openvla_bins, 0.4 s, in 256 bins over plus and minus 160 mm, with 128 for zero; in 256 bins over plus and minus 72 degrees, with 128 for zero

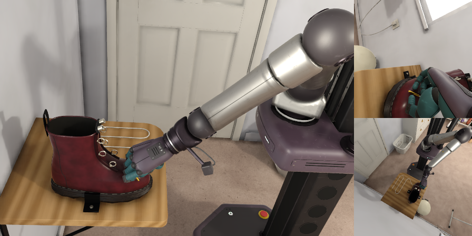R -111 156 919, -47 52 71, -73 21 -64, 6, tips 18 31 107, 18 62 108, 7 43 74, -10 40 66, -22 40 59. Base. Camera 748, 11 -80 -59

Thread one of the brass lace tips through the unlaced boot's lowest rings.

124 121 130 118 131 118 14 128 129 129 128 128 128 128 128 128 128 128 128 128 128 129 128 128 128
